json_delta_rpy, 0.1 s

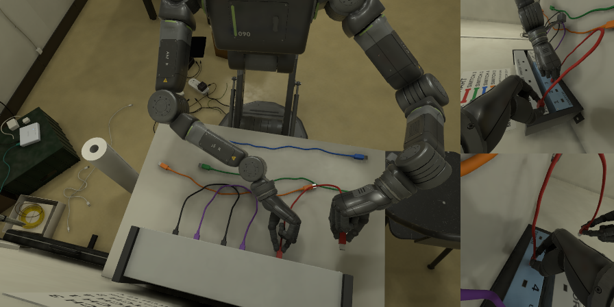R 643 134 848, 92 -4 -38, 4 100 1, 0, tips 16 36 124, 16 54 125, 6 44 68, -10 40 60, -21 40 54. L 611 261 966, 72 -4 -69, 5 100 0, 3, tips 15 -34 124, 16 -58 125, 7 -45 63, -10 -43 56, -22 -41 51. Camera 757 89 1653, -41 -15 -90, -17 98 -9

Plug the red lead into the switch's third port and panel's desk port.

{"right": {"position": {"x": 3.0, "y": 0.1, "z": 0.5}, "thumb": {"thumb_x": -0.8, "thumb_y": 1.9, "thumb_z": -1.0}, "index": {"index_x": 0.0, "index_y": -1.3, "index_z": -1.0}, "middle": {"middle_x": 0.0, "middle_y": 0.1, "middle_z": -1.0}, "ring": {"ring_x": 0.1, "ring_y": 0.9, "ring_z": -1.7}}, "left": {"position": {"x": -0.2, "y": 0.0, "z": 0.2}, "grip": 0.00}}
